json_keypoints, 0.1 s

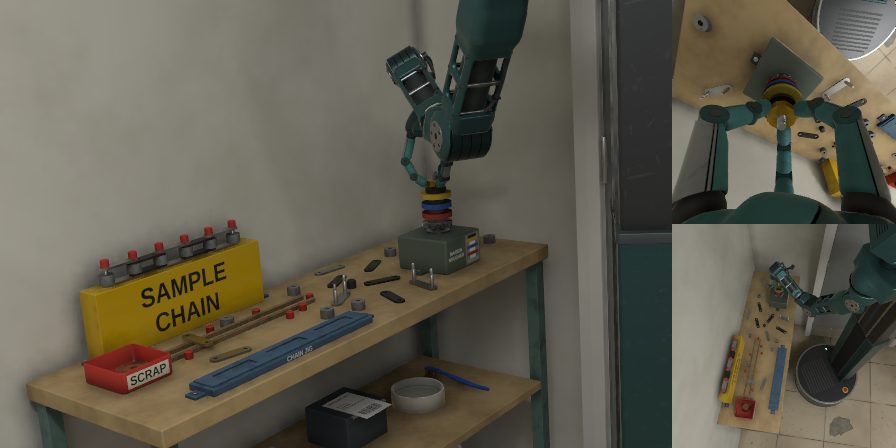R 261 -447 176, -1 1 -100, 40 91 0, 29, tips 0 -25 150, 19 11 149, -18 11 149. Base. Camera -13 1513 571, 23 -94 -23, -97 -22 -8
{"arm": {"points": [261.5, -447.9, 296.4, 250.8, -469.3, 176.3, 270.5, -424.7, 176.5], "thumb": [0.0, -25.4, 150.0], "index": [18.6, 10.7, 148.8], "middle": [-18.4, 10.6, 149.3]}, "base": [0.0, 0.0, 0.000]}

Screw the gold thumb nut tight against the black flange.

{"arm": {"points": [260.4, -448.4, 296.3, 258.1, -481.7, 176.2, 262.6, -414.5, 176.4], "thumb": [0.0, -30.7, 152.7], "index": [28.6, 16.7, 153.8], "middle": [-28.4, 16.6, 153.2]}, "base": [0.1, 0.0, 0.000]}
